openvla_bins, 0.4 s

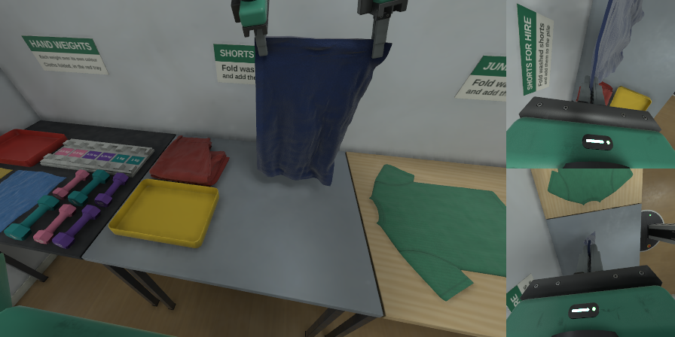R 279 -265 467, 22 75 62, -15 66 -74, 3. L 23 -288 494, 19 35 92, -7 94 -34, 3. Base. Head 9 43. Camera 1453, 0 -73 -69

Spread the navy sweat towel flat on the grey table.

135 106 159 147 124 126 0 135 105 160 132 128 127 0 128 128 128 128 128
